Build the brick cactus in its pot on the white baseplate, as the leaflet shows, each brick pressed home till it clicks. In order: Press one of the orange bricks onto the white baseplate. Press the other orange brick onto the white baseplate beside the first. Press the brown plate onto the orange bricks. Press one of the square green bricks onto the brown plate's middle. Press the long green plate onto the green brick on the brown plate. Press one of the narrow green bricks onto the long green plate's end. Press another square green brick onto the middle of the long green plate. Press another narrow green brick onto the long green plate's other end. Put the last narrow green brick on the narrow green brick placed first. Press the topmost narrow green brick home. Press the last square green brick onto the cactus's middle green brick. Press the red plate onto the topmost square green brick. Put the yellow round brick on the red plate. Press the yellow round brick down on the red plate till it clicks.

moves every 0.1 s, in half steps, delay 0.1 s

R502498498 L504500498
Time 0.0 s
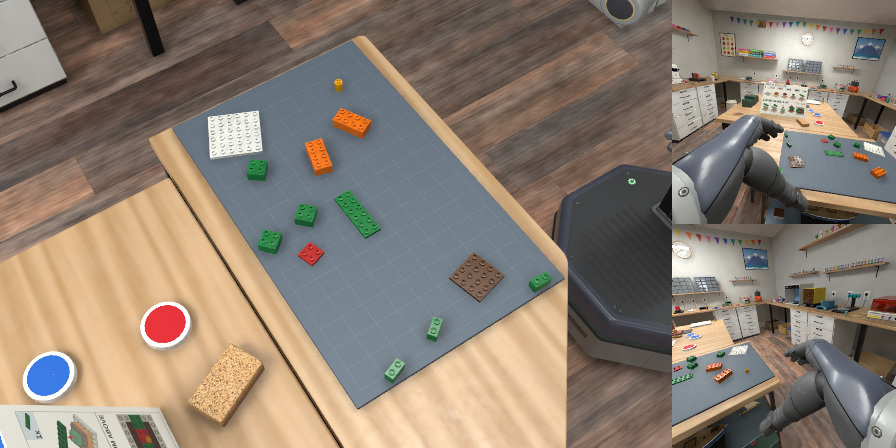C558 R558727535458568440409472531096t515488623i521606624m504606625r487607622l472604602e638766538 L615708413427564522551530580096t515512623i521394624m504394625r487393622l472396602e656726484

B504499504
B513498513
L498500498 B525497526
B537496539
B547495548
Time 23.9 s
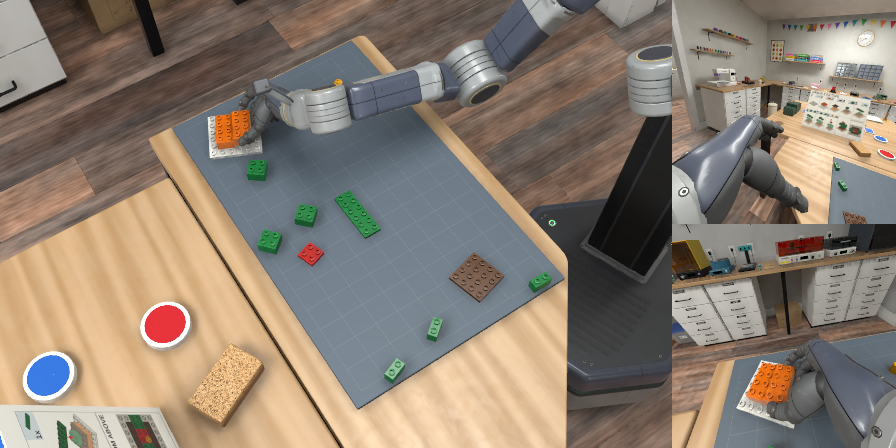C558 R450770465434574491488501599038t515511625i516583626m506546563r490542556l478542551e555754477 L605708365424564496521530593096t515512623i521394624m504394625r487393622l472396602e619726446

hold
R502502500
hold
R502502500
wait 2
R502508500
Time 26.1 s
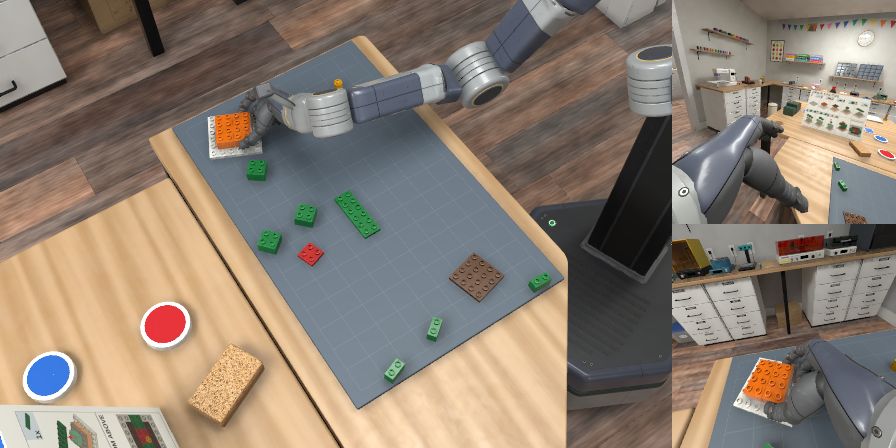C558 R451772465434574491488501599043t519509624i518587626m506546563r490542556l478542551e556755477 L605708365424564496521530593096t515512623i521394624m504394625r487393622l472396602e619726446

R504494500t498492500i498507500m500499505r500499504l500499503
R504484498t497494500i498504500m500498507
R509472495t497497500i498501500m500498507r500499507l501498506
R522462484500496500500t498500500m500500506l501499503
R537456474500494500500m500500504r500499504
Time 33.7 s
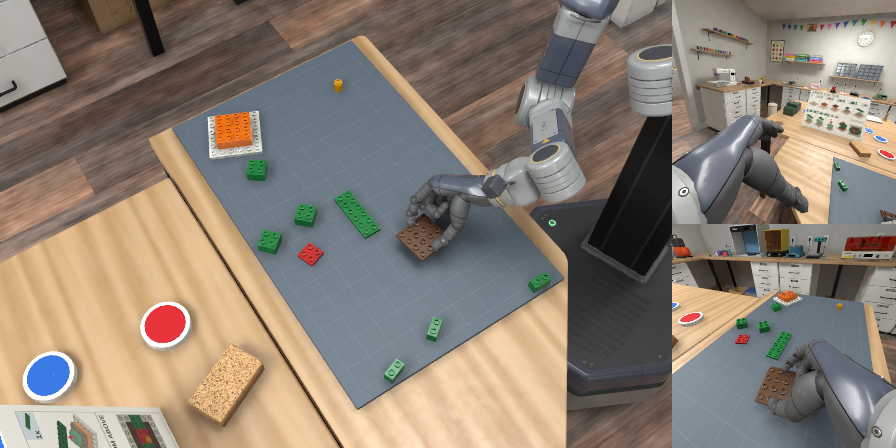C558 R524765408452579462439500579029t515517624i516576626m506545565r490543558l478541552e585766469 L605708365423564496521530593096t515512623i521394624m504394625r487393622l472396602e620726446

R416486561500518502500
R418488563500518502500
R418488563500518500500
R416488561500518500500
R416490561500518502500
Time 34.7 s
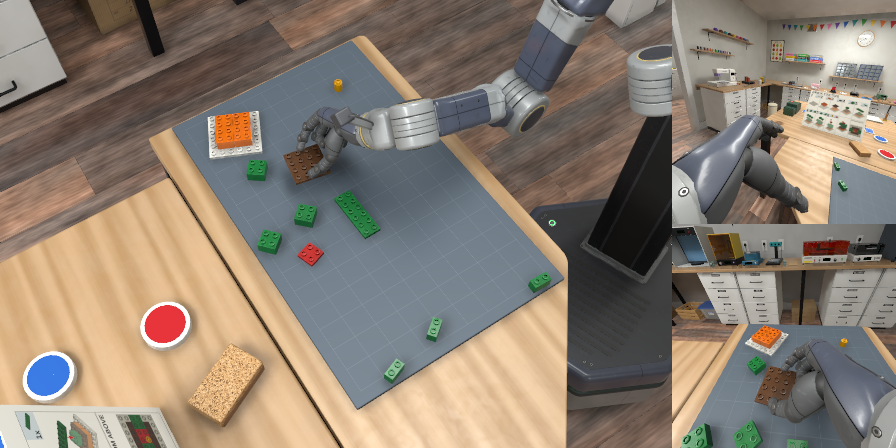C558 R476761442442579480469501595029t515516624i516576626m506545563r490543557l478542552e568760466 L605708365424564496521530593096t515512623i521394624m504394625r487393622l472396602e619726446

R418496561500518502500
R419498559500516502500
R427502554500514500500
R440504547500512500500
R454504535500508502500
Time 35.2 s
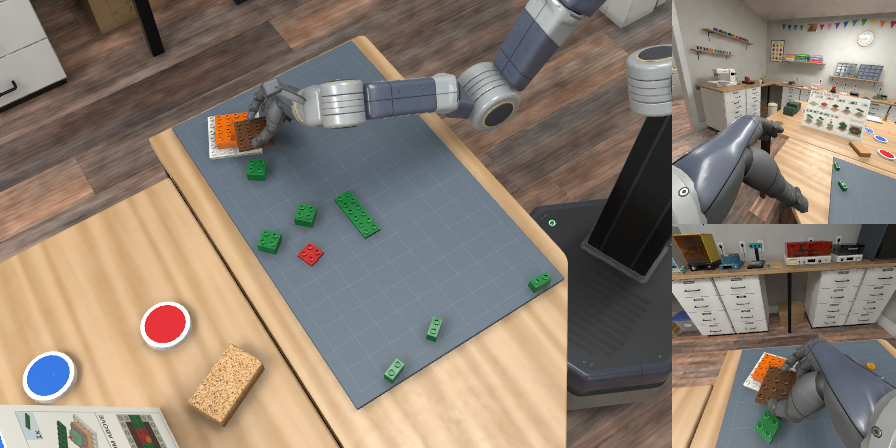C558 R454761458440579489483501599029t515516624i516576626m506545563r490543557l478542552e555752465 L605708365424564496521530593096t515512623i521394624m504394625r487393622l472396602e619726446

R467506526500506502500
R480506518
R489506511
R495504505
R500502502
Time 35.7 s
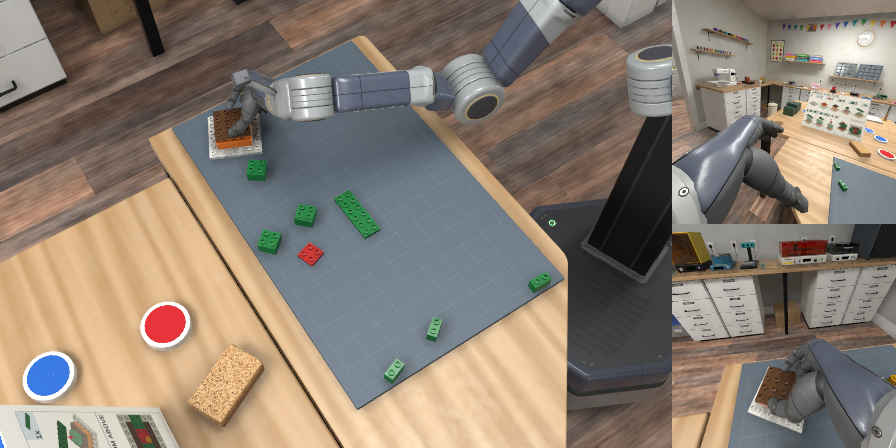C558 R446763464439579491487501599029t515516624i516576626m506545563r490543557l478542552e552750465 L605708365424564496521530593096t515512623i521394624m504394625r487393622l472396602e619726446

R502502500
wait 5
R504496500
hold
hold
hold
R504498500500502500500
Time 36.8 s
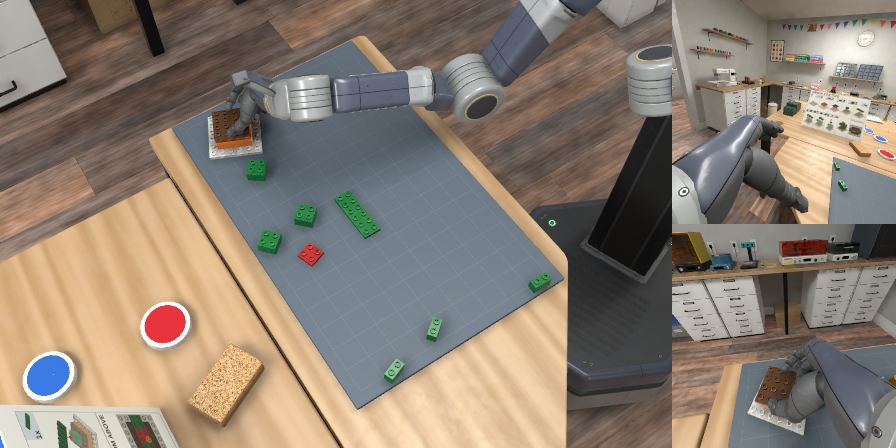C558 R446764464439579491487501599029t515516624i516576626m506545563r490543557l478542552e552750465 L605708365424564496521530593096t515512623i521394624m504394625r487393622l472396602e619726446

R506500503498504500500
R505500505498504500500
R505500505498504500500
R504502502
R502502500
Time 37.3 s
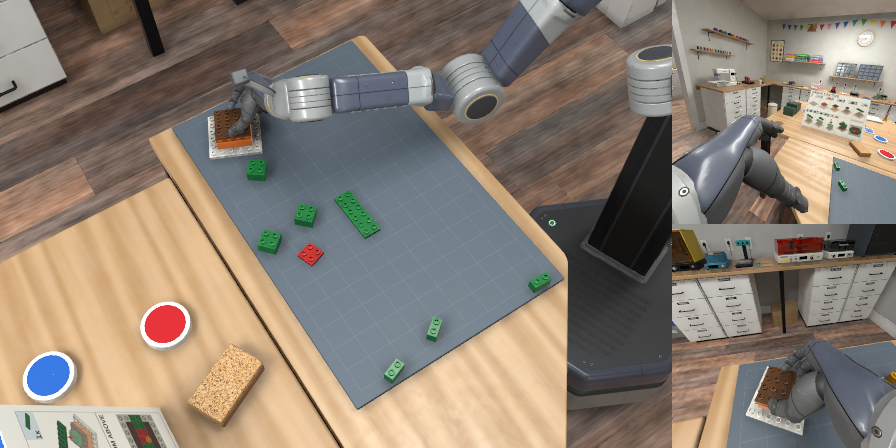C558 R447765465439579492490502599029t515516624i516576626m506545563r490543557l478542552e552750465 L605708365424564496521530593096t515512623i521394624m504394625r487393622l472396602e619726446

R502502500
R504502500
R504504500
hold
R502504500
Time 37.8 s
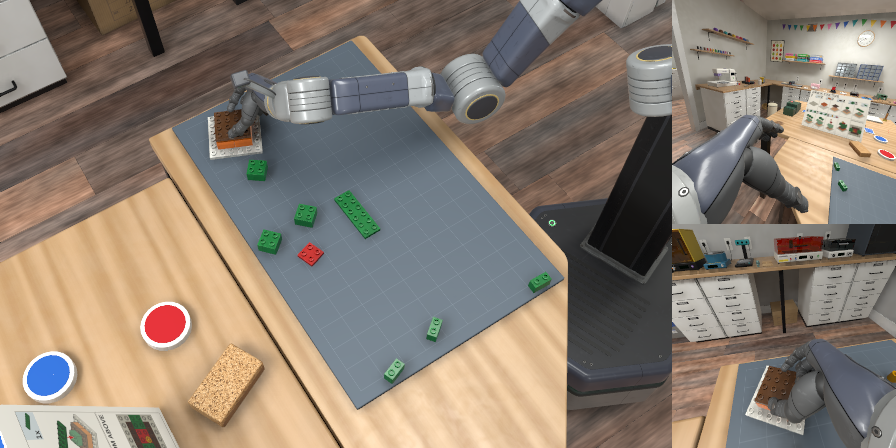C558 R447766465439579492490502599029t515516624i516576626m506545563r490543557l478542552e552750465 L605708365423564496521530593096t515512623i521394624m504394625r487393622l472396602e619726446

hold
hold
R502510500
R504518500
R504524500
R504530500
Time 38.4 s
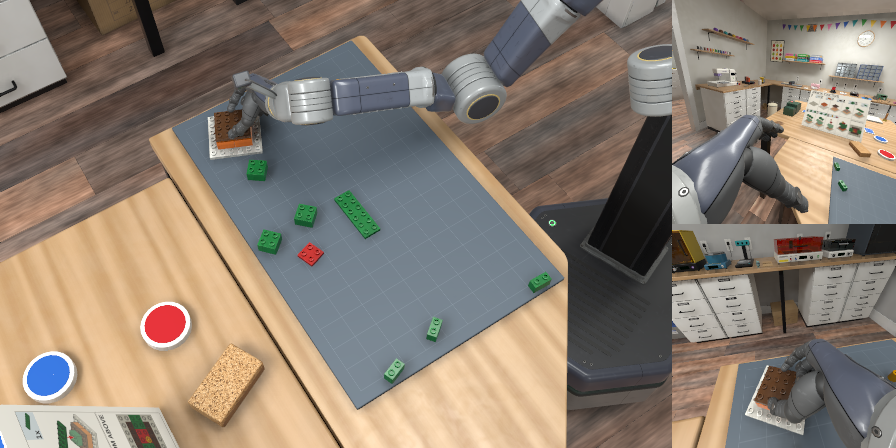C558 R447766465438578492490502599029t517516624i517576626m506545563r490543557l478542552e552750465 L605708365423564496520530593096t515512623i521394624m504394625r487393622l472396602e620726446

R504536500
R504542500
R504548500e503506508
R504554502
R502560502
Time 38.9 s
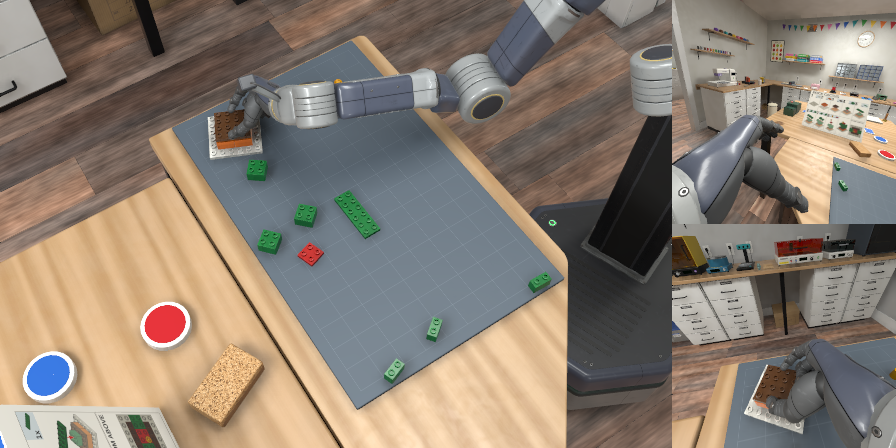C558 R447767465436576493489501599029t519517624i519577626m506545563r490543557l478542552e553751467 L606708364423564496520530593096t515512623i521394624m504394625r487393622l472396602e620726446

R502564502
R502562502
hold
hold
R500566502
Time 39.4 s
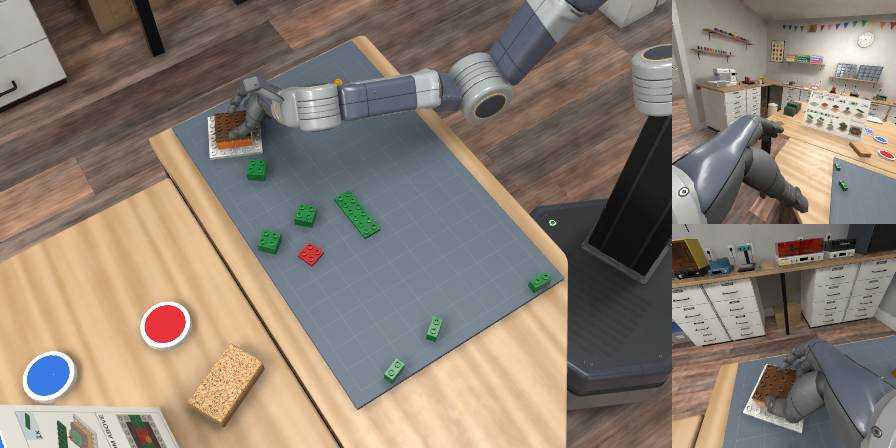C558 R448768465435575492489501599029t521517624i520577625m506545563r490543557l478542552e554752467 L607708365423564496520530593096t515512623i521394624m504394625r487393622l472396602e620726446

R502570502
R502574502
R500578502
R500578502
hold
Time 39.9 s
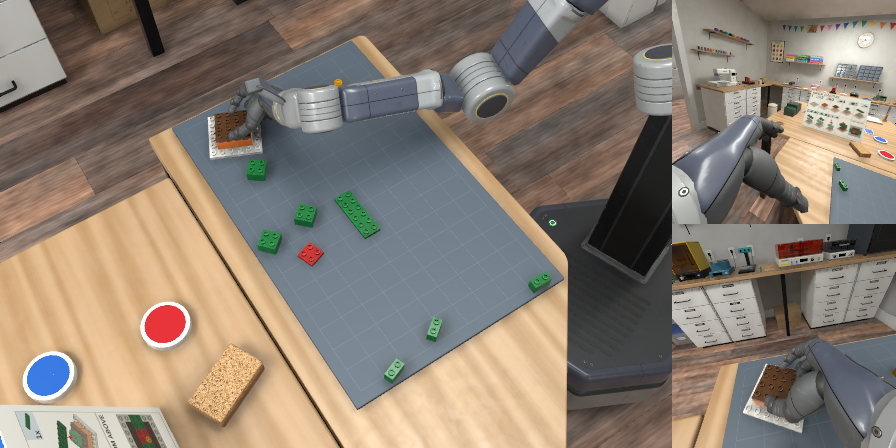C558 R448768465434574493489500599029t522517624i520577625m506545563r490543557l478542552e554752467 L607708365423564496520530593096t515512623i521394624m504394625r487393622l472396602e620726446

hold
R500580502
hold
hold
R500582502
R500584502
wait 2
R500572502t495524495i497475494m500500501
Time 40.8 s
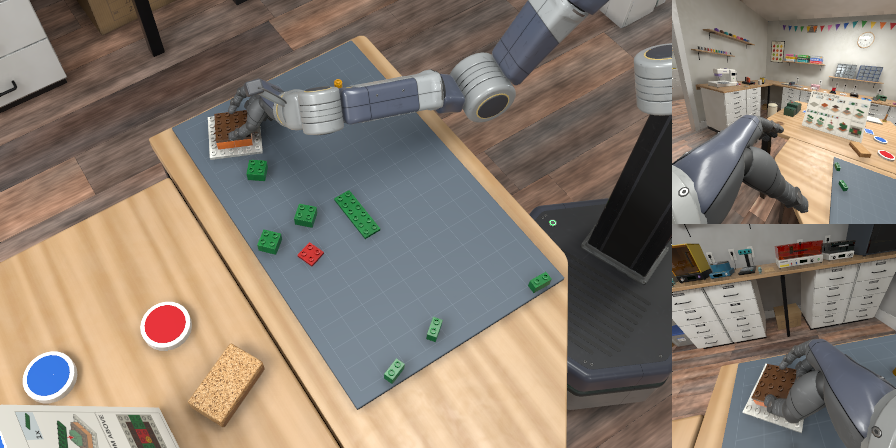C558 R448768465433574493489499599029t522517624i521577625m506545563r490543557l478542552e554752467 L607708365423564496520531593096t515512623i521394624m504394625r487393622l472396602e620726447

R500560502t497536489i499463488
R502548502t497537489
R502536502495502487500i499463488m500500499
R502524500l500500499
R502512500t498536489
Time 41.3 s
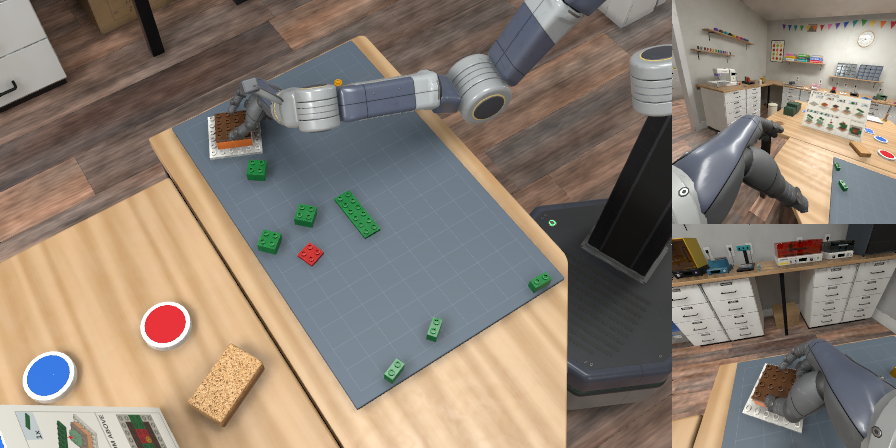C558 R447768465436576493490501599028t520518624i520577626m506545563r490543557l478542551e554752466 L606708364423564496520530593096t515512623i521394624m504394625r487393622l472396602e619726446

R504502500t497525494i499472493m500500502r500499501l501499501
R506494501t497503500i498495500m500498507r500498506l501498506
R508494499t497487500i498513500m500500508r500498508l500498505
Rt497484500i497516499m500501507l500499503
R506498501t497483499i497517498m500500505r500499503l500500502
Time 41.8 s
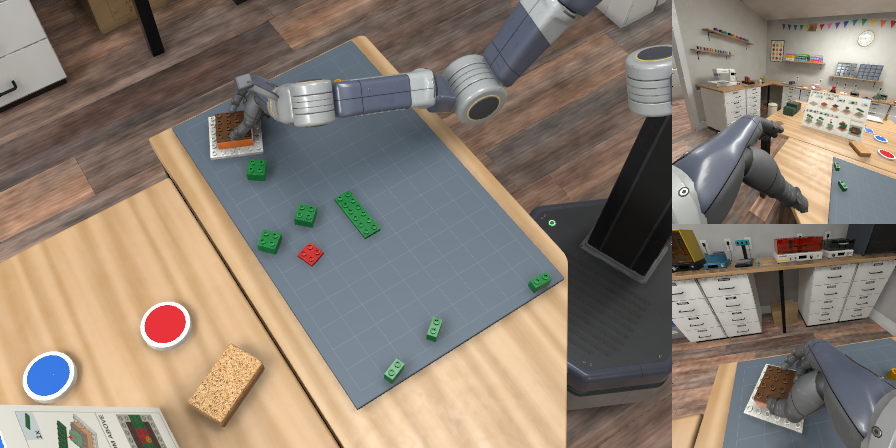C558 R448767464439579492490502599043t516508625i516587626m506544571r490541564l478539556e553751466 L605708365424564496521530593096t515512623i521394624m504394625r487393622l472396602e619726446

Rt499494499i498506499r500500502
Rt500499500i500500501l500500502
R502496500i501498501r500500501
R505488495t500501500l501500502
R510478487500504502500i500499500
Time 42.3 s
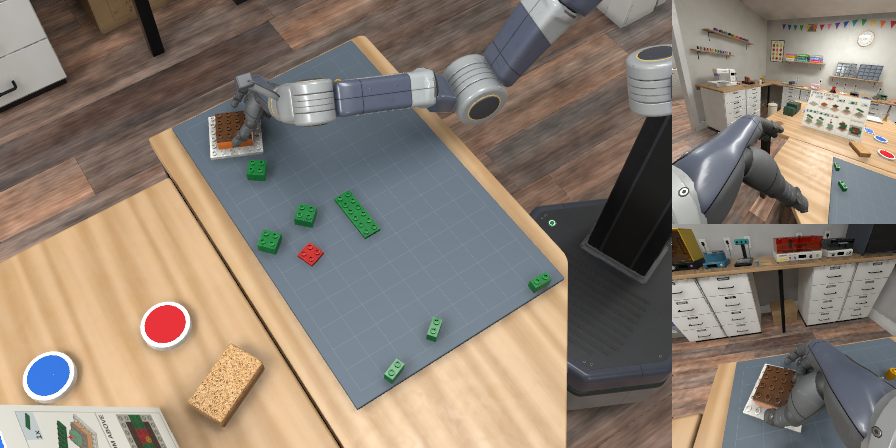C558 R448766464439579492490502599051t515502624i515592626m506543574r490540566l478539559e553751466 L605708365424564496521530593096t515512623i521394624m504394625r487393622l472396602e619726446

R517476474502508504500
R523480458501510506500
R529488443501514510500
R534496436503518512500t500506501i500497500
R533502439503518510500t500513501i500489500
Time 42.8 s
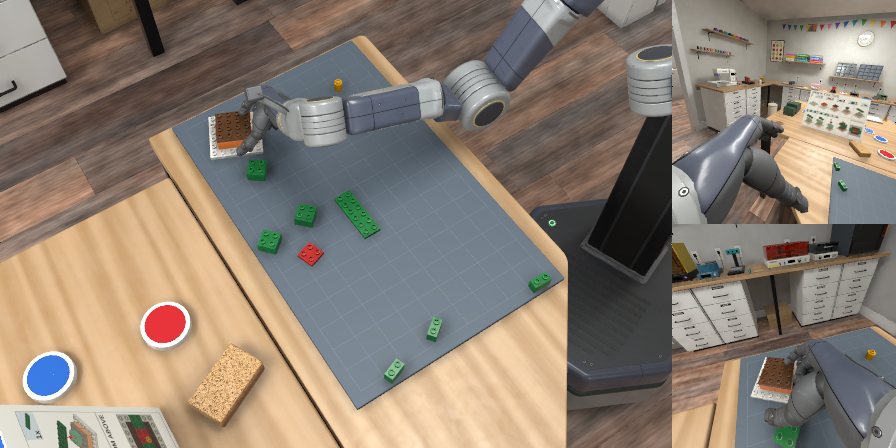C558 R454762452432574500501501600048t515504624i515591626m506543574r490540566l479539560e554749459 L605708365424564496520530593096t515512623i521394624m504394625r487393622l472396602e619726446

R528506451501516508500t500512500i500489500
R520512464502510504500t500509500i500490500
R515514476502506502500t500500499i500497500
R510512487t501513498i501485498m500500498r500500498l500500498
R504506496t500502500i500497500m500500501r499500500l500499500
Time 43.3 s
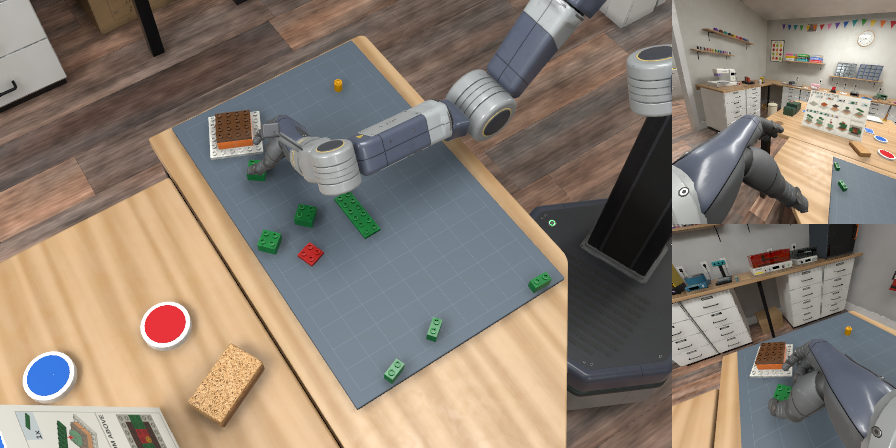C558 R458765443430571508511499599026t515518624i515575625m506543573r490540566l479539559e554748454 L605708365424564496521530593096t515512623i521394624m504394625r487393622l472396602e619726446

R504502500t500504500i500494499m500500501l500499500
Rt500497501i500505501r500500501l500500501
Ri500503500
hold
R502500500t500499500
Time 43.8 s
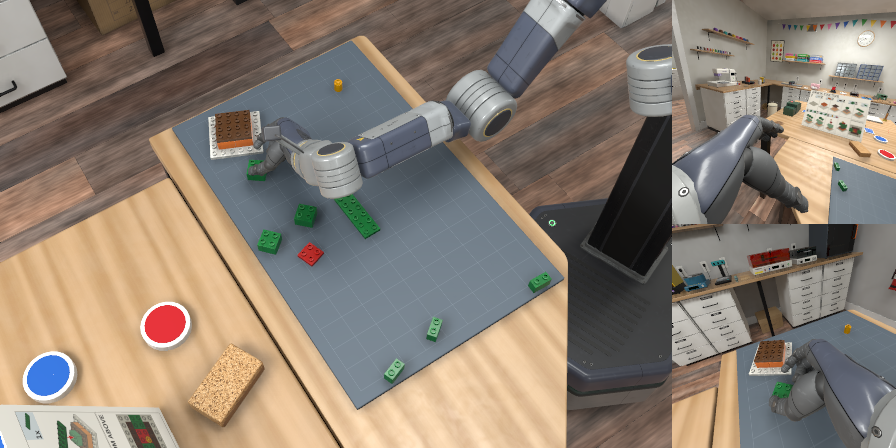C558 R459765443430571508510500599025t515519625i515575625m506543574r490540566l479539560e554748454 L605708365424564496521530593096t515512623i521394624m504394625r487393622l472396602e619726446

R502506500
R502514500
R502522500500500502500
R502526500
R502522500
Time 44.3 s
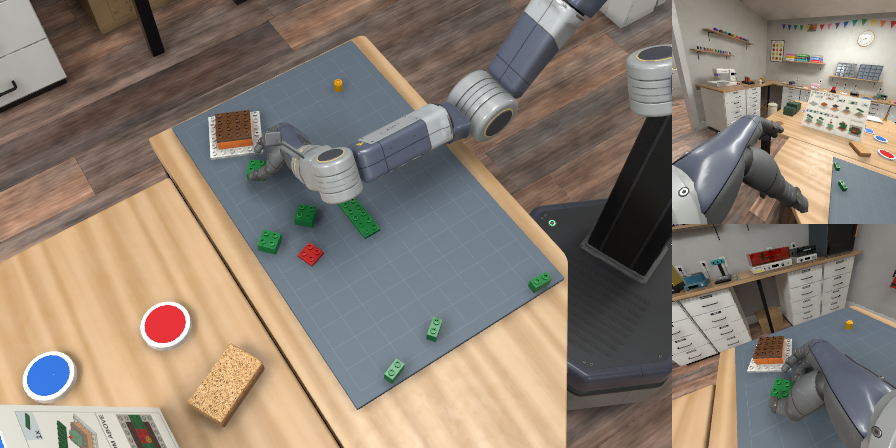C558 R458770443429570508510500599026t515518625i515575625m506543574r490540566l479539560e555749454 L605708365424564496521530593096t515512623i521394624m504394625r487393622l472396602e619726446

R502514498t500505500i500497500
R502508500t500506500i500496500
R502504500i500496500
Rt500505500i500496500
Rt500504500i500496500
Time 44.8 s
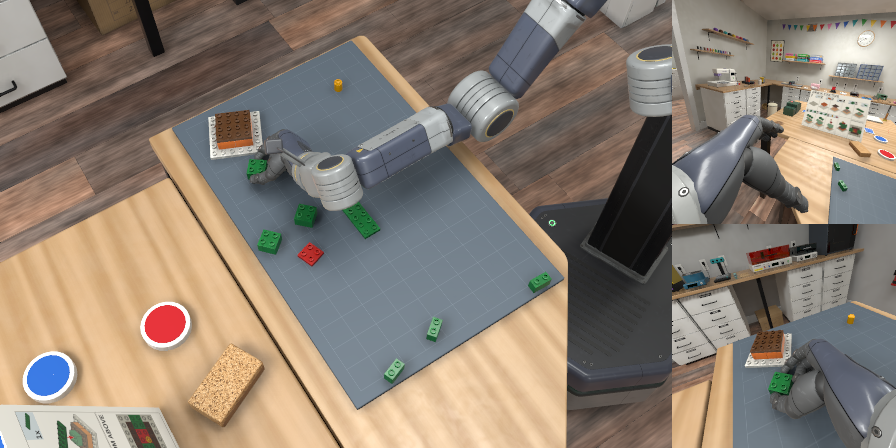C558 R458773443429570508510500599017t515525625i515570625m506543574r490540566l479539560e555749454 L605708365424564496521530593096t515512623i521394624m504394625r487393622l472396602e619726446

Rt500505500i500496500
Rt500504499i500496499
Rt501513497i501488497m500500497r500500497l500500498
Rt502521493i503480494l501500497
R504496500t502522492i503479493m500500497r500500497
R504488500t502522493i503477493m500500497r500500497l501501497
R502476504498498500500m500500497r500500497
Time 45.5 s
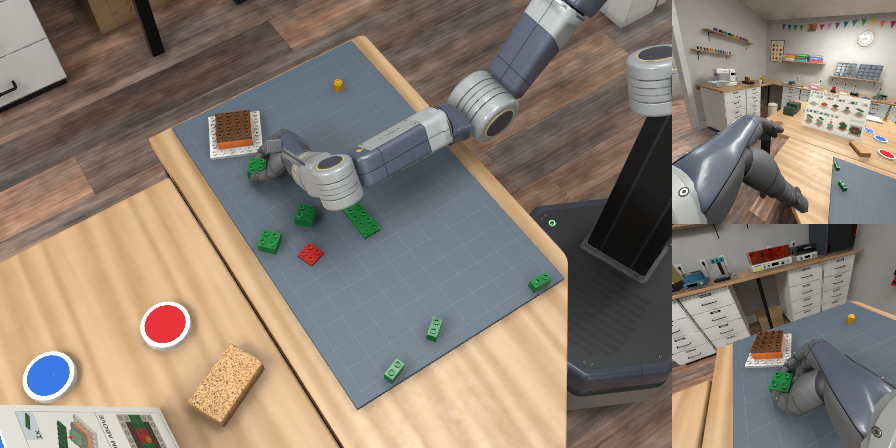C558 R458772443429570508510500599013t515528624i515569625m507543570r490540562l479539556e555749454 L605708365424564496521530593096t515512623i521394624m504394625r487393622l472396602e619726446

R497460512498496500500m500500497r500500497l500500498
R491450525500494500500m500500497r500500497l500500498
R478446546500486500500
R468452565500480500500m500500497r500501497l500501498
R466470570500478502500
